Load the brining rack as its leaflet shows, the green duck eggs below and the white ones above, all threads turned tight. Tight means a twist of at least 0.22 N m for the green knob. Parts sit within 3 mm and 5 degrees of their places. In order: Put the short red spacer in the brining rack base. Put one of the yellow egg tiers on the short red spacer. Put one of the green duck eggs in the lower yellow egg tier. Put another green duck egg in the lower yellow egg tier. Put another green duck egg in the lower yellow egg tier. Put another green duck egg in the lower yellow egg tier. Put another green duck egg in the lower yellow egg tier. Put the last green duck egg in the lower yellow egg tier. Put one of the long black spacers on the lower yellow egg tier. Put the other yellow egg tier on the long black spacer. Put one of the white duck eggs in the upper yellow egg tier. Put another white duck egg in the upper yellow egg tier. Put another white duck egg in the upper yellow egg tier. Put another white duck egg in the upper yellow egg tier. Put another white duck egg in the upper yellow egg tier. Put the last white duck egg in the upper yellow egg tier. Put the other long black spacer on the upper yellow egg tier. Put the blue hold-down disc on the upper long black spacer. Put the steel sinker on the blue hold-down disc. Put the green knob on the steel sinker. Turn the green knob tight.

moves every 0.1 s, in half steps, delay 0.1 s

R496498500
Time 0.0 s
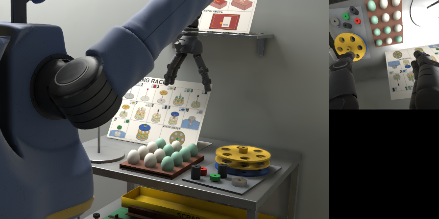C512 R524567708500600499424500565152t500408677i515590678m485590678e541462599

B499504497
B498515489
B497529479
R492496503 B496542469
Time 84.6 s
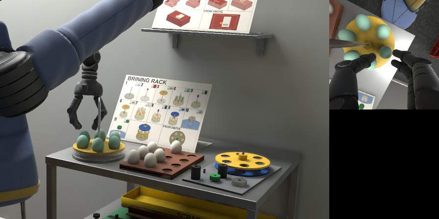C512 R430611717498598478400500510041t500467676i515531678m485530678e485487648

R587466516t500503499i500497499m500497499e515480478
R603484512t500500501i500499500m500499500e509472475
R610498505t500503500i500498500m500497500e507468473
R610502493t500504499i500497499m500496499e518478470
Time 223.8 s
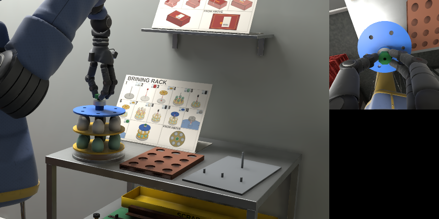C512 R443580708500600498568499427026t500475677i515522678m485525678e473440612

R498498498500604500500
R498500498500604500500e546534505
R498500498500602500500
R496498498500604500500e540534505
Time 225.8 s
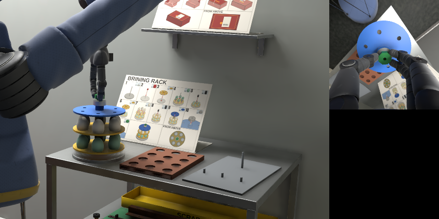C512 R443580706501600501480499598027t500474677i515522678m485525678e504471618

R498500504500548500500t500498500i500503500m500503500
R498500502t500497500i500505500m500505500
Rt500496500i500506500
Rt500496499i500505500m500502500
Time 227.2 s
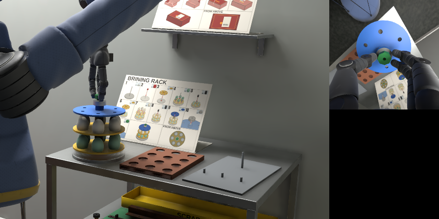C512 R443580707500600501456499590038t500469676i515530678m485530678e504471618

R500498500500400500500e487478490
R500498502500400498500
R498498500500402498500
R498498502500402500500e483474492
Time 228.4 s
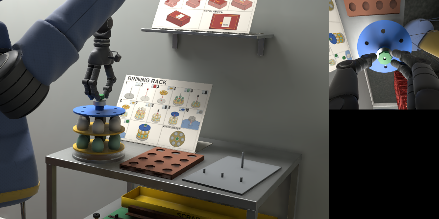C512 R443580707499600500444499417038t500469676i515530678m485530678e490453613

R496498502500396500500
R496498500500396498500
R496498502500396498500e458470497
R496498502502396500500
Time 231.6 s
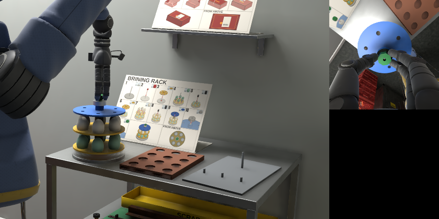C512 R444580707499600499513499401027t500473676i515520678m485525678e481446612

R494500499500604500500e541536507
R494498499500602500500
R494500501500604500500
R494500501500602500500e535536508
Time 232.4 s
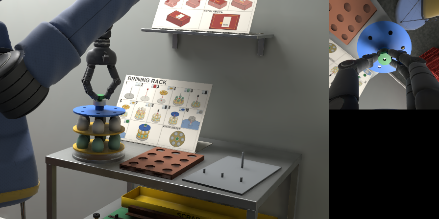C512 R444580706499600500402499479027t500473676i515520678m485525678e497459614

R496500504500600500500e523530509
R496500504500600500500
R495500505500598500500
R497500506500598500500e517528510
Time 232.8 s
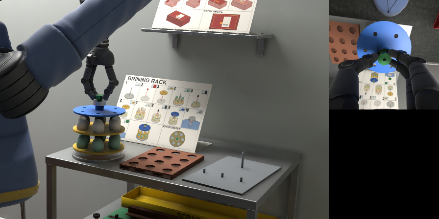C512 R443580706499600501409499541027t500473676i515520678m485525678e501466616

R498500504500600500500
R498500504500600500500t500506498i500497499m500494498
R500500504500600500500t500503499i500499499m500498499e513526512
R500500504500600498500t500499500i500501500m500501500
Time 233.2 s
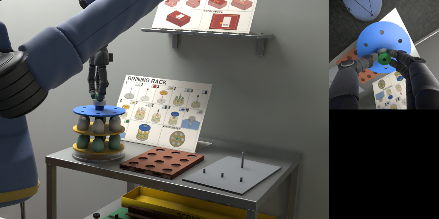C512 R442580706500600501467499595027t500473676i515520678m485525678e505472618

R500500502500574498500t500498500i500502500m500502500
R500500502500534500500t500497500i500503500m500503500
Rt500496500i500503500m500504500
R498498500t500498500i500503500
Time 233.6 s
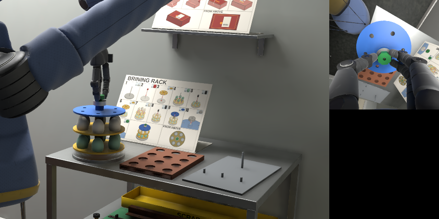C512 R443581707500600501510499600032t500470676i515523678m485527678e506475620

Rt500501500
R496498500500474498500
R498498500500436498500t500501500e493482491
R498498500500410500500
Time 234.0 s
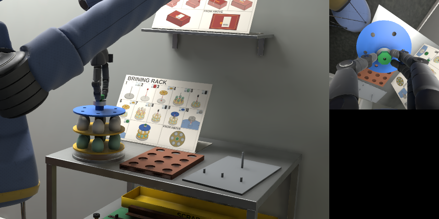C512 R443581707501600501497499600035t500470676i515525678m485529678e506475620

R498496500500402500500i500504500e491476487
R500498500500402500500t500499500
R500498500500400500500e489476489
R500500500500400500500
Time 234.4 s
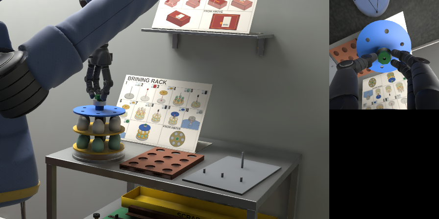C512 R443580707500600501432499574037t500470676i515528678m485530678e503469617

R498498502500400500500i500501500e485474490
R498498500500402498500
R498498502502402498500
R500498502500402500500e481476492
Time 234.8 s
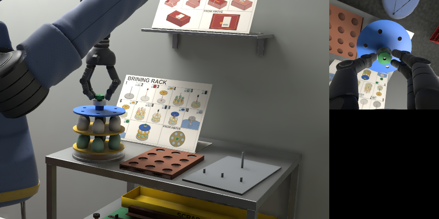C512 R443581707499600501400499510038t500469676i515529678m485530678e500464615

R500498502500400500500
R498496502500400498500
R496498502500400500500e470470496
R498498504500400500500
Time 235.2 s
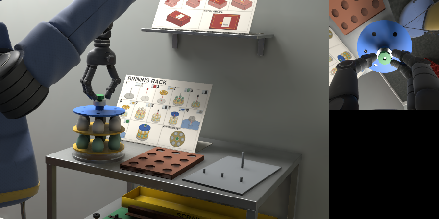C512 R443580707499600500419499441038t500469676i515529678m485530678e495458614

R498498504500398500500
R496498504500396500500e464470498
R496498502502396498500
R494496501502396498500
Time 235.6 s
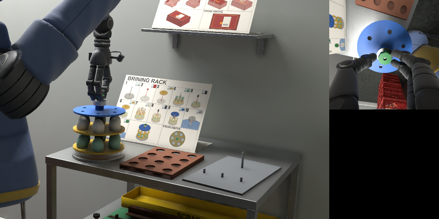C512 R443581708499600499481498402038t500469676i515529678m485530678e487451613

R496498502500396500500e460470499
R496498502500396500500
R496498502500396500500
R494498499500398500500e454472497
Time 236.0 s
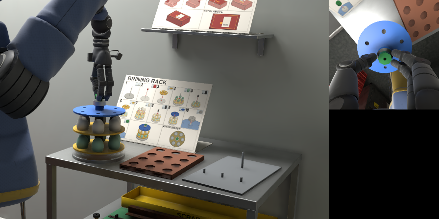C512 R443581708500600498554499416038t500469676i515529678m485530678e478444613

R496498500500396500500
R494496499502394498500
R496498500502394498500
R496498500500392500500e452474498
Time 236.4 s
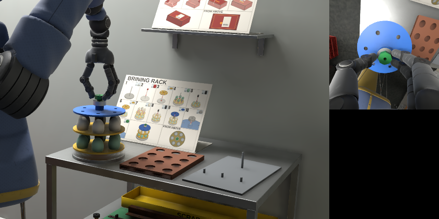C512 R442581707501600499597498477038t500469676i515529678m485530678e467438612

R496498500500392500500t500503500i500497500m500496499
R496498498500390500500t500504500i500496500m500494499
R496498498500396500500t500504500i500496500m500495500
R498496498500432500500t500504500i500496500m500496500
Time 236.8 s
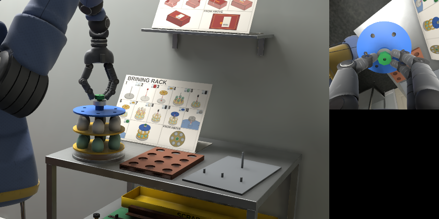C512 R442581707501600500589499545033t500471676i515527678m485527678e457432611

R498498500500472500500t500499500i500496500m500501500
Ri500496500
Ri500496500
R496498500500506500500i500496500
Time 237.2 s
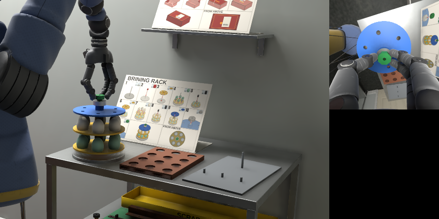C512 R442581707501600500571499570031t500471676i515522678m485527678e453431610

R496498500500542500500i500496500e514508502
R498498500500582500500t500502500i500499500m500499500
R500498502500604500500t500509498i500494498m500493499
R502500500500610500500t500516495i500489496m500488497
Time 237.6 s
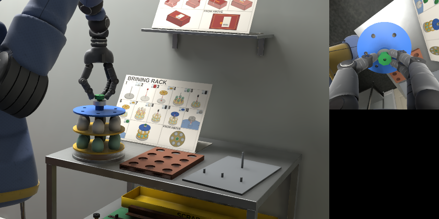C512 R442580708501600500592499538030t500472676i515521678m485527678e456432610

R500500498500610500500t500518493i500486494m500485495e553528508
R500498498500610500500i500487495
R498498498500608500500t500518493i500486495m500484495
R498498498500606500500e549532508
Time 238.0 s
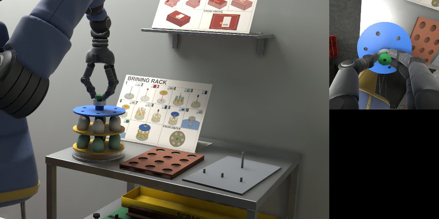C512 R443581708501600499592499460025t500474676i515519677m485525678e468438612

R498498498500604500500t500518494
R496498496500604502500
R496498498500604502500e548534506
R494498497498602502500
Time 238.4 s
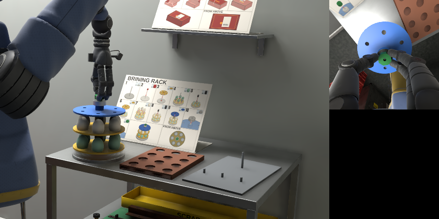C512 R444581708500600499547499412025t500474676i515519677m485525678e479444612

R494498497498602500500
R494500499500604500500e543536507
R492500499500604500500
R492500499500604500500
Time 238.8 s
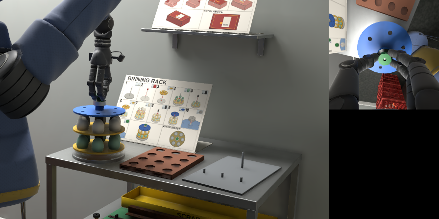C512 R444581707499600499465499407025t500475676i515519677m485525678e487451613

R492500501500602500500e536536506
R492500501500600502500e532534506
R492500503500600500500e529534507
R494500503500600500500e529534509
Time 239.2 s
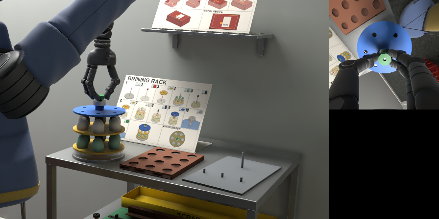C512 R444581706498600500411499455025t500474676i515519677m485525678e495458613

R494500503500600500500
R493500505500598500500
R493500505500598500500e521530509
R495500505500600500500
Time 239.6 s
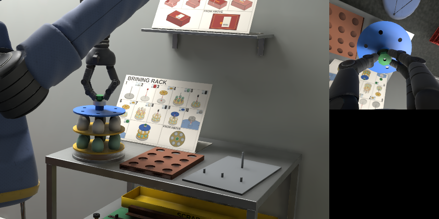C512 R443581706499600501403499526025t500474676i515519677m485525678e500464615

R495500505500600500500e519528510
R497500506502600500500
R497500506502600500500e515528510
R499500506500600500500
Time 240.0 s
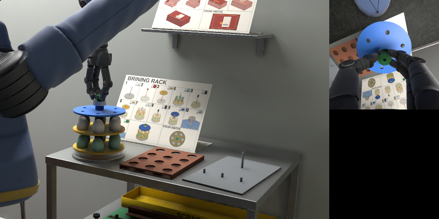C512 R442581706500600501438499578025t500474676i515519677m485525678e504470617

R499500506500600500500
R500500504500588500500t500512496i500491497m500490497e511522509
R502500502500552500500t500503499i500498499m500498499
R502500502t500499500i500501500m500501500
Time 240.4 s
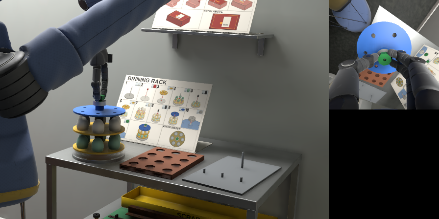C512 R442581707500600501507499600025t500474676i515519677m485525678e506475620

Rt500498500i500503500m500502500
R498498500500500500500t500497500i500504500m500503500
Rt500497500i500504500m500504500
Ri500504500
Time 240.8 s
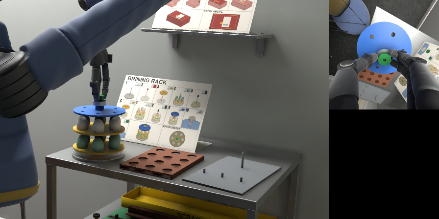C512 R442581707500600500510500599031t500471676i515521677m485528678e506475620

Rt500500499m500501500
Rt500501500m500499500
Rt500500501i500502500m500499500
R496498500500508500500t500503501i500497501m500495500e496492498
R496498502500522500500t500504500e487476494
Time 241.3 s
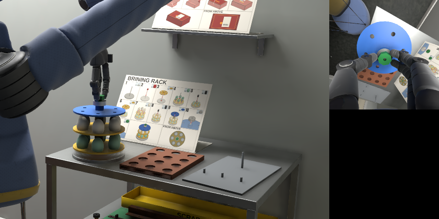C512 R442581707500600501510499599035t500470676i515525677m485529678e506475620

R496498502500530500500t500505500m500496500e479466491
R496498502500532500500t500501500i500500499m500495500e477466491
R498498500500524500500t500504499i500496499m500496499e485476492
R498498500500512500500t500511496i500491497m500491497
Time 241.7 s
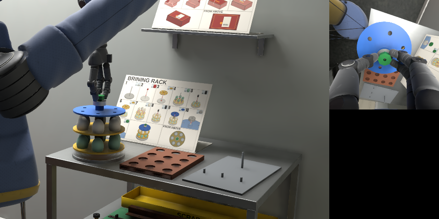C512 R442581707500600500529499596029t500473677i515523678m485527678e502468618

Rt500518493i500486495m500485495
Rt500518493i500486495m500484495
Rt500518493i500486495
R498498500500508500500m500484495
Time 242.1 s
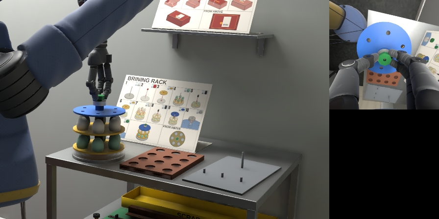C512 R442581707500600500534499594025t500475676i515520677m485525678e501467618

R498498500500522500500
R494498499500526500500i500487496e522540515
R494498499500518500500e547588530
R498498500500512500500e556616537
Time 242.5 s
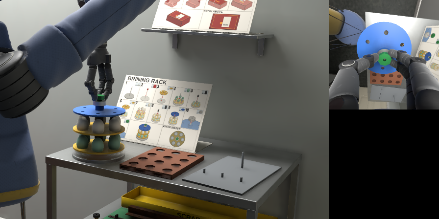C512 R442581707501600501545499590024t500476676i515520677m485526678e503470619

R500498498498508500500e537582525
Re513534512
hold
hold
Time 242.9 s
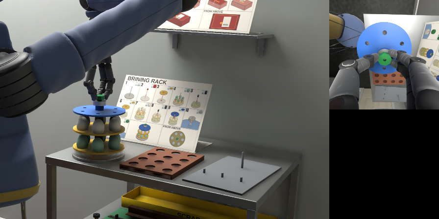C512 R442581707500600501549499587024t500476676i515520678m485526678e510486624

R498498500500500500500
hold
hold
hold
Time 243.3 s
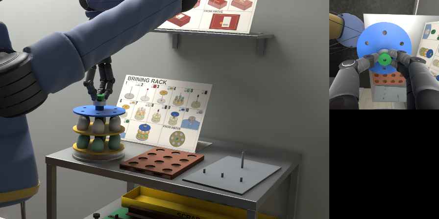C512 R442581707500600501549499587024t500476676i515519678m485526678e510486624

R498498500500500500500
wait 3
Rt500516494
Rt500508498i500494498m500492498
Rt500499500i500501500m500500501
Rt500498500i500502500m500502500
Rt500498500i500503500m500503500
Rt500497500i500504500m500504500
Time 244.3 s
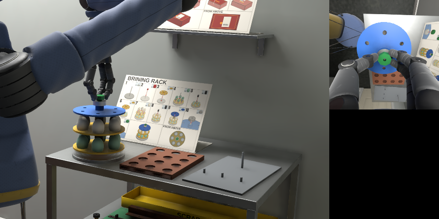C512 R442581707500600501549499587029t500473676i515521678m485527679e511486624

Rm500503500
Ri500503500m500501500
Rt500499500i500505500
Rt500499500
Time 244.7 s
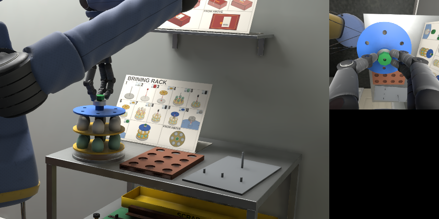C512 R442581707500600501549499587034t500471676i515525678m485530679e511486624

Rt500499500
Rt500499500i500502500
hold
Rt500499500
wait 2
R496498500500480498500e487470492
